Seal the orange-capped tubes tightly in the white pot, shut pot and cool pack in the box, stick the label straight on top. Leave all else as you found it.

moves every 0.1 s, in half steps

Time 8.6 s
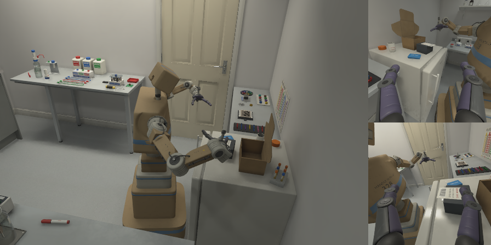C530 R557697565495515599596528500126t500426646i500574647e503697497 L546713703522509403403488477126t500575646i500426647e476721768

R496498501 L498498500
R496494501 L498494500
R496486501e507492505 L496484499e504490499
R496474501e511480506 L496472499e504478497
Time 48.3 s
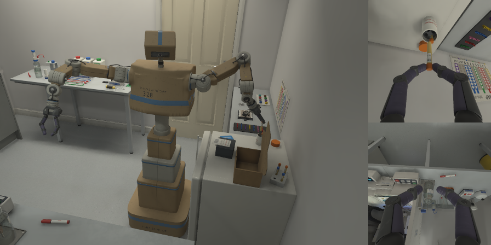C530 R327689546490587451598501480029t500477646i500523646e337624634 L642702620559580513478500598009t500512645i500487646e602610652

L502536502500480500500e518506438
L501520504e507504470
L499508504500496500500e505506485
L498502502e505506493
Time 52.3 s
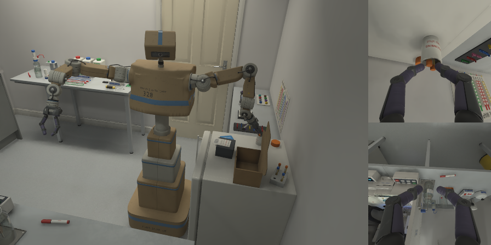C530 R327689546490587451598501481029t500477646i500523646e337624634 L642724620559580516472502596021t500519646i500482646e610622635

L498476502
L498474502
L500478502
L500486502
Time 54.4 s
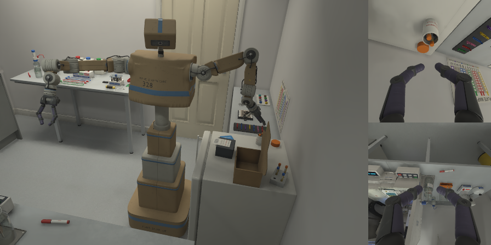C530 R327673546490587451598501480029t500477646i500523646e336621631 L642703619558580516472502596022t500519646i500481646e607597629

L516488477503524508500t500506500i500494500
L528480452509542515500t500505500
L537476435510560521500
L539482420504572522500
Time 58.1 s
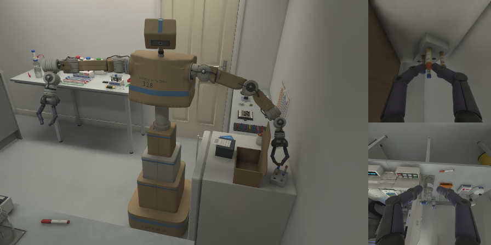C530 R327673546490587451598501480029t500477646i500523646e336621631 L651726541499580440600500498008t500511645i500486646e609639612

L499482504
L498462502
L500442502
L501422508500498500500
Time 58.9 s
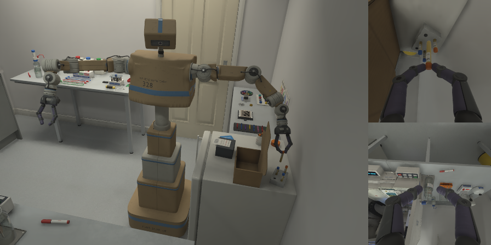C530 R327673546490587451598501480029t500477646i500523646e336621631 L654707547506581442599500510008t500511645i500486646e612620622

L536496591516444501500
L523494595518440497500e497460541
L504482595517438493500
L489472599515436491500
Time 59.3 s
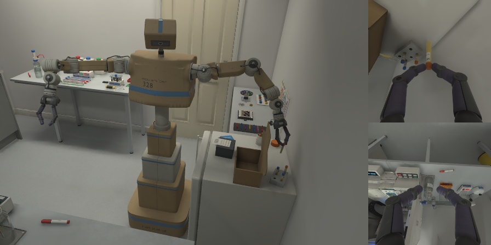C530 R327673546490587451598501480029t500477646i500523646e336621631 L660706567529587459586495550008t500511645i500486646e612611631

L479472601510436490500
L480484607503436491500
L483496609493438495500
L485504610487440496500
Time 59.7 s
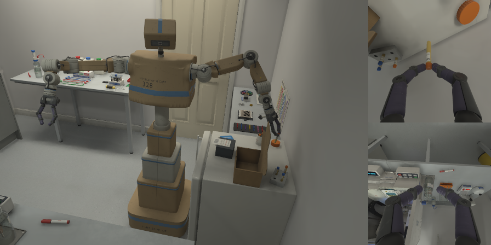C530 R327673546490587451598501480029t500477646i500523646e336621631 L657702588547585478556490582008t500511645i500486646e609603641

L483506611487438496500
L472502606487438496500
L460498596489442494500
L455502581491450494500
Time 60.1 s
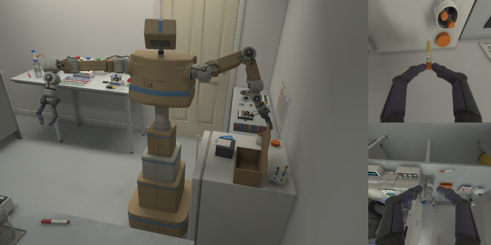C530 R327673546490587451598501480029t500477646i500523646e336621631 L652703610557582492517498599008t500511645i500486646e607600648

L460510562495460493500
L474516537497474496500
L489516518500488498500
L497510507500496500500
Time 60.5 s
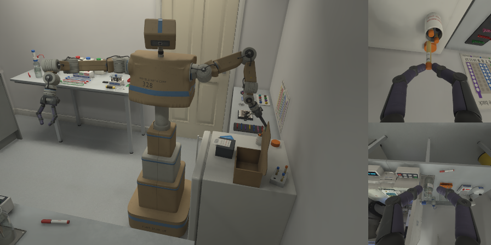C530 R327673546490587451598500480029t500477646i500523646e336621631 L646706618560580501497500600008t500511645i500486646e607601646

L499504504500498500500
hold
L498500502
hold
hold
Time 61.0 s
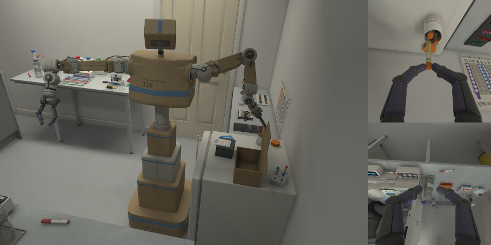C530 R327673546490587451598500480029t500477646i500523646e336621631 L646707619560580502496500600008t500511645i500486646e608602646

L503500504498500500500
L503506504
L503518504498500498500
L501528504498500498500e509524494
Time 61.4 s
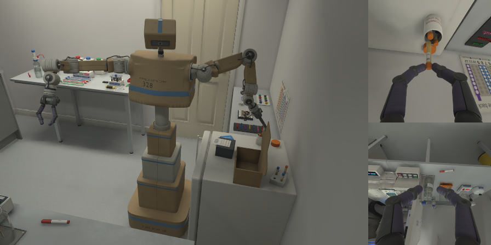C530 R327673546490587451598500480029t500477646i500523646e336621631 L647709619561580501496501600008t500511645i500486646e608603645

L501532504
R500498502 L500532502
L498534502
L498538502
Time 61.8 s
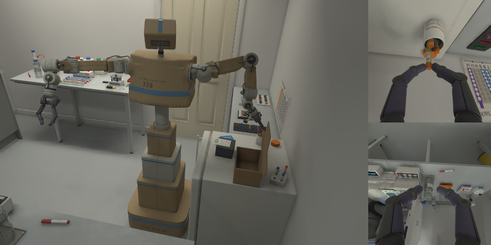C530 R327673546490587451598500480029t500477646i500523646e336621631 L647715619561579501496502600008t500511645i500486646e610608643

L498536502
L500526502
L500512502
hold
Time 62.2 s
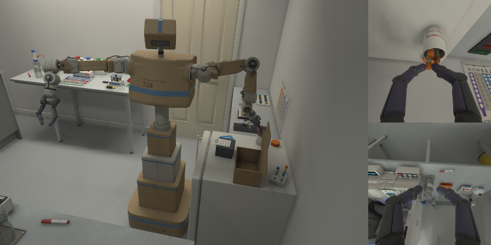C530 R327673546490587451598501480029t500477646i500523646e336621631 L647722619561579501496502600008t500511645i500486646e612612639

hold
hold
Lt500493497i500511496
Lt500500499i500501500
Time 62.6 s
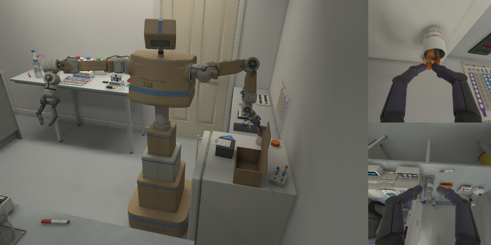C530 R327673546490587451598501480029t500477646i500523646e336621631 L647722619561579501496502600009t500511645i500486646e612612639

Lt500502500i500498500
Lt500504500i500496500
Lt500512500i500489500
Lt500512500i500489500
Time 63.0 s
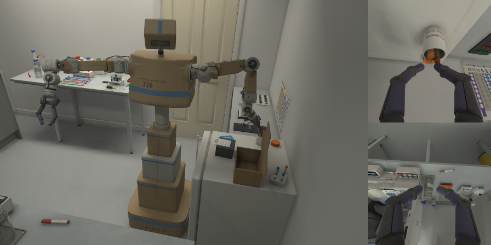C530 R327673546490587451598501480029t500477646i500523646e336621631 L647722619561579501496502600025t500520646i500479646e612612639

Li500494500
Lt500503500
L500492500500502500500
L501480496500506500500
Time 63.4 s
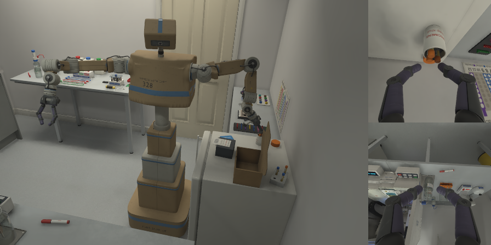C530 R327673546490587451598501480029t500477646i500523646e336621631 L647722619561579501497502600034t500526646i500475646e611612639

L505468483505518503500
L512462463511536506500
L522460441516554507500
L533462423517568507500
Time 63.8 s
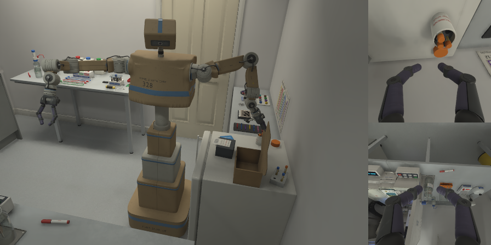C530 R327673546490587451598501480029t500477646i500523646e336621631 L650714609556582490525494597034t500526646i500475646e610606642

L544464415515574503500e495486505
L548462416510572498500
L545468419501566496500
L533482419493558497500
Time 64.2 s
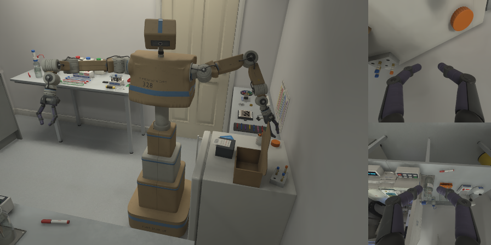C530 R327673546490587451598501480029t500477646i500523646e336621631 L659708591547583470567489573034t500526646i500475646e609604642

L515500412488550500500
L498518407485544505500
L489526402483538507500
L486528399483536507500
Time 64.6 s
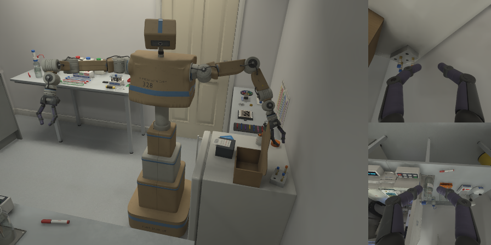C530 R327673546490587451598500480029t500477646i500523646e336621631 L658711573534581452585497553034t500526646i500475646e612612636

L491526400489528506500
L496522399494520503500
L498520397498514500500
L501516402500508498500
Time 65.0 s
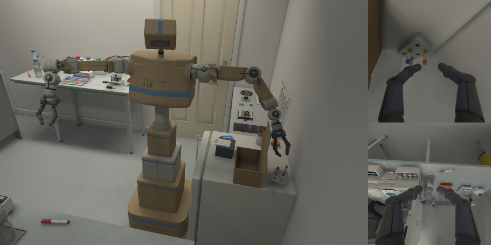C530 R327673545490587451598501480029t500477646i500523646e336621631 L657717549522579443593502537034t500526646i500475646e612623624

L503512422502504498500
L503504449502502498500
L502500475
L500498490
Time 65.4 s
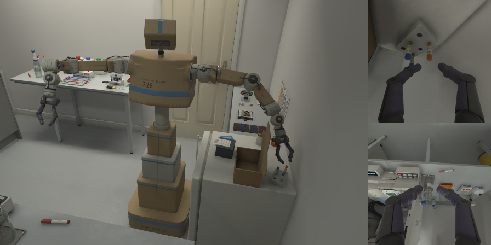C530 R327673545490587451598501480029t500477646i500523646e336621631 L658719539521580443593500536034t500526646i500475646e611631615

hold
L498496500500500500500
hold
hold
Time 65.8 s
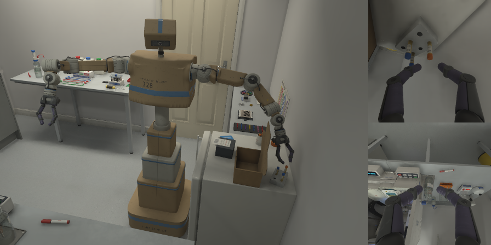C530 R327673546490587451598501480029t500477646i500523646e336621631 L658719538522580443593500536034t500526646i500475646e610631614

hold
L498504502t500496500i500504500
L500510500
L501522496t500496500
L503528493t500496500i500504500
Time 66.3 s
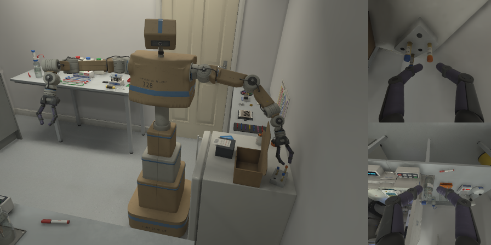C530 R327673546490587451598501480029t500477646i500523646e336621631 L658721538522580443593500536027t500522646i500478646e610634612

L501526494t500496500
L500518498t500496500i500504500
L498508500t500496500i500504500
Lt500496500i500504500
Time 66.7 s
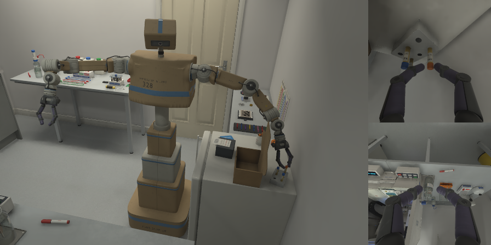C530 R327673545490587451598501480029t500477646i500523646e336621631 L658726536521580443593500536018t500517646i500482646e608638609

Lt500496500i500504500
Lt500496500i500504500
L500496502t500496500i500504500
Lt500498499i500504499
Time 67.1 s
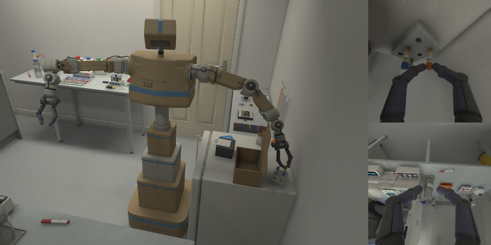C530 R327673546490587451598501480029t500477646i500523646e336621631 L658726536522580443593500536011t500513646i500485647e608638609

Lt500493497i500512495
Lt500487493i500520490
Lt500486493i500521490
L498492502t500486494
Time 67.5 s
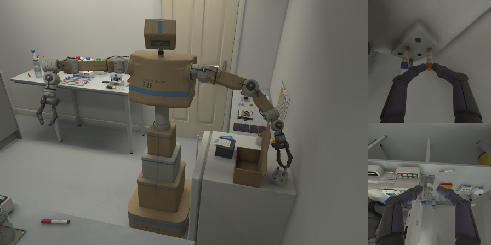C530 R327673546490587451598501480029t500477646i500523646e336621631 L658726536522580443593500536008t500512645i500487646e608638609

L498482502
L498468502
L499444504
L497422505
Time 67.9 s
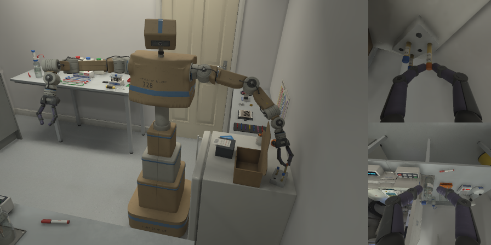C530 R327673545490587451598501480029t500477646i500523646e336621631 L658721536522579443593500536008t500512645i500487646e609634612

L497408515502494502500
L493410530505488505500
L489422555508478511500
L487440577510468512500e507462564
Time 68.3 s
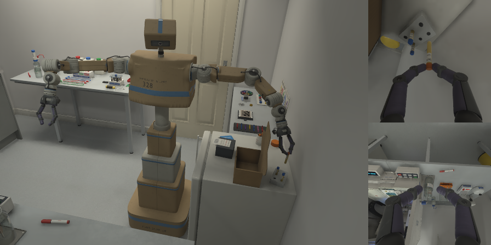C530 R327673546490587451598501480029t500477646i500523646e336621631 L657704542524582448590502544008t500512645i500487646e612623622

L487456598510458512500
L486470606510450510500
L489480614511442506500
L491486613510438500500
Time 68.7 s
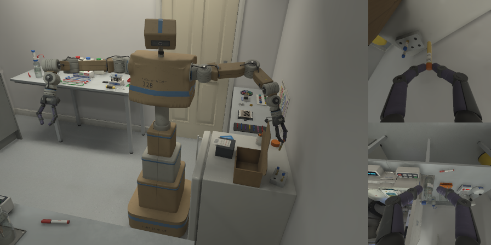C530 R327673546490587451598501480029t500477646i500523646e336621631 L655698563533587463570503571008t500512645i500487646e612616636

L492492615510436496500
L490496616508436497500
L485502612505440495500
L477506614505442495500e494492525
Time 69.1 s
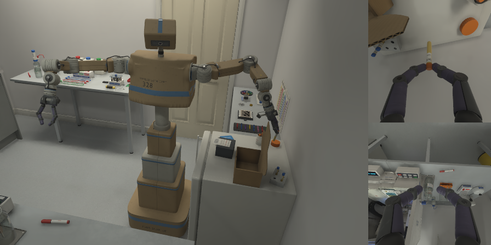C530 R327673546490587451598501480029t500477646i500523646e336621631 L654697586548587485534498594008t500512645i500487646e611612644

L470510609503446493500
L466514607501448492500
L464516606498448490500
L465516602498446490500e497482494
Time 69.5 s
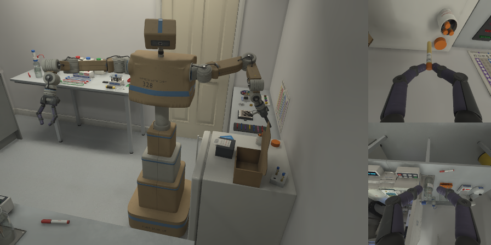C530 R327673546490587451598501480029t500477646i500523646e336621631 L648700608555584504498497600008t500512645i500487646e609610649

L467522591498450490500e501484482
L474528572498460490500e505492469
L485526543499476492500e507498468
L494520521499488496500e505500473
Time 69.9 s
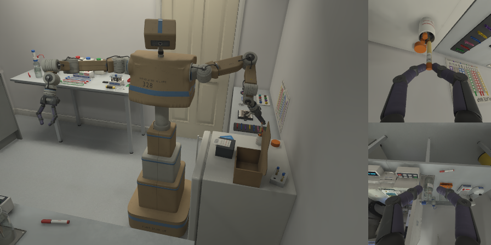C530 R327673546490587451598500480029t500477646i500523646e336621631 L643705623557580518470500596008t500512645i500487646e610608645

L497512509
L499506504
hold
hold
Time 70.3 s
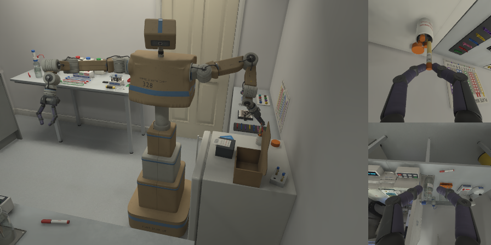C530 R327673546490587451598501480029t500477646i500523646e336621631 L642707624557580519469500595008t500512645i500487646e610608643

hold
L501502504498498500500
L501506504498498498500
L501518504
L499530504498500498500
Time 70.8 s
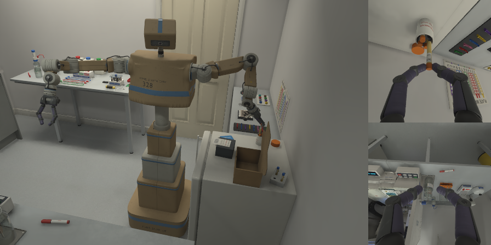C530 R327673546490587451598500480029t500477646i500523646e336621631 L643709624558579519468501595008t500512645i500487646e611609642

L501534504
L501532504
L498534502
L498540502
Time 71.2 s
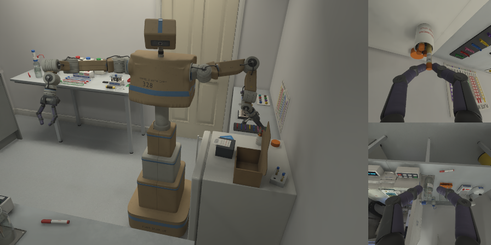C530 R327673546490587451598500480029t500477646i500523646e336621631 L643716624558579518468502595008t500512645i500487646e612613638

L498536502
L500528502
L500512502
hold
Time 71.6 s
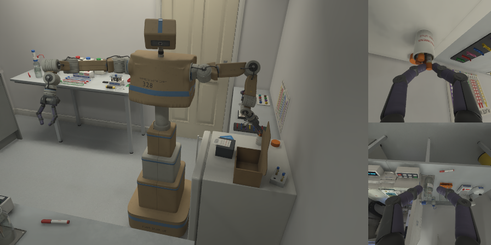C530 R327673546490587451598501480029t500477646i500523646e336621631 L643722624558579518468502595008t500512645i500487646e613617634

hold
hold
Lt500489495i500516493
Lt500496498i500506498
Lt500501500i500499500
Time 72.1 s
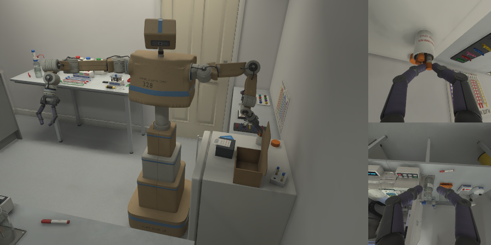C530 R327673546490587451598501480029t500477646i500523646e336621631 L643722624558579518468502595009t500512645i500487646e612616634

Lt500503500i500497500
Lt500505500i500496500
Lt500517500i500484500
Lt500527500i500474500
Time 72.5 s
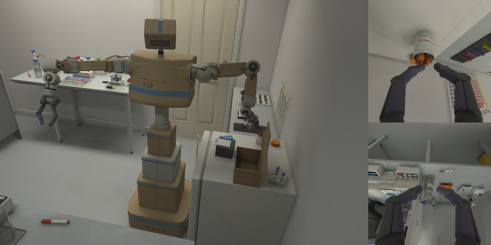C530 R327673546490587451598501480029t500477646i500523646e336621631 L643722624558579518468502595018t500517645i500483646e612616634

Lt500524500i500476500
Li500485500
Li500493500
hold
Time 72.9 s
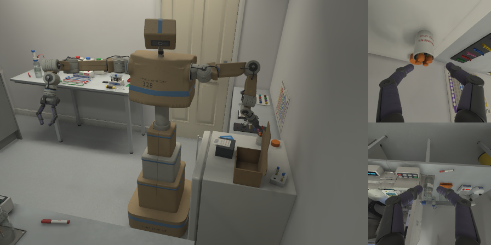C530 R327673546490587451598501480029t500477646i500523646e336621631 L643722624558579518468502595070t500544646i500457646e612616634

hold
hold
L498490502498504502500
L498484500499510506500
L499488496498522514500
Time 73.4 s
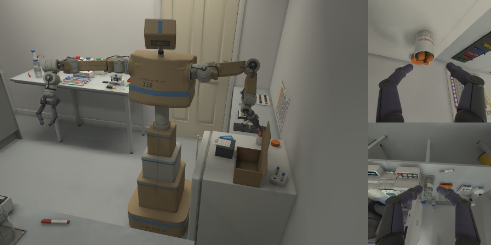C530 R327673546490587451598501480029t500477646i500523646e336621631 L642721624557581515472501596071t500544646i500456646e612614637

L499498492498532523500
L500504490498534523500e490476544
L500508490497528517500
L499508494498518511500
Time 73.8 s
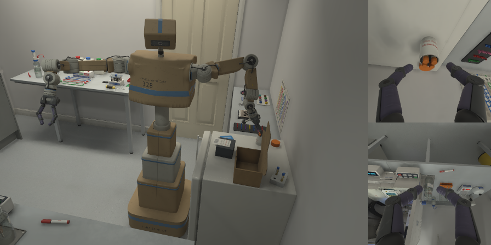C530 R327673546490587451598500480029t500477646i500523646e336621631 L642722621547588503493500600071t500544646i500456646e610610644

L500504500499508506500
hold
hold
hold
L500504502t500495500i500505500
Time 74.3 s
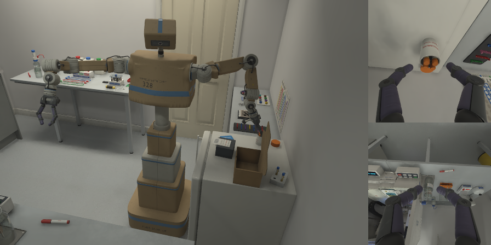C530 R327673546490587451598501480029t500477646i500523646e336621631 L642723621545589502495500600071t500544646i500456646e610610645

L502512502
L504526501t500495500i500505500
L507536503t500495500i500505500
L507538503t500495500i500505500
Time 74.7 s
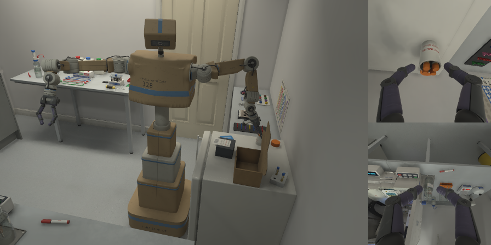C530 R327673546490587451598500480029t500477646i500523646e336621631 L643728621545589502494500600060t500538646i500462646e611613642

L507530503t500495500i500505500
L502518502t500495500i500505500
L500508502t500496500i500505500
Lt500496500i500505500
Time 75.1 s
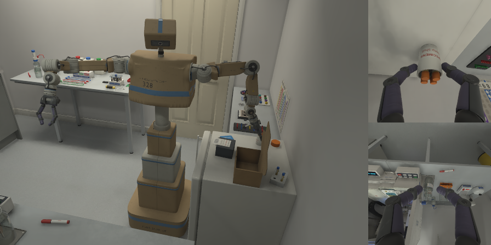C530 R327673546490587451598501480029t500477646i500523646e336621631 L644733621545589503494500600048t500532646i500467646e612616639

Lt500499500i500501500
Lt500492498i500512497
Lt500483496i500525493
L500498502t500478493i500533489
L500494502
L498482502500502500500t500477493i500532489
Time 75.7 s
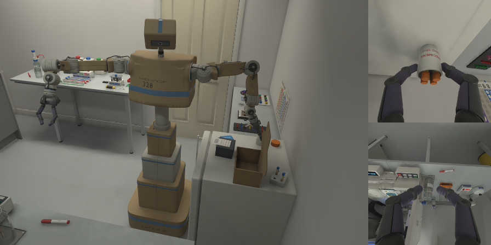C530 R327673546490587451598501480029t500477646i500523646e336621631 L644733621545589502495500600044t500530646i500470646e612616639

L496470499500506502500
L483458485503518506500
L468452469504534511500
L451456450507554517500
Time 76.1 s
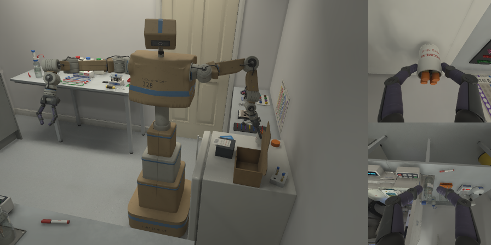C530 R327673546490587451598501480029t500477646i500523646e336621631 L642727619543590500503499600044t500530646i500470646e611611643

L438462436508568523500e492474510
L430468425508578523500e495482505
L428470425503580520500
L426470428499576518500
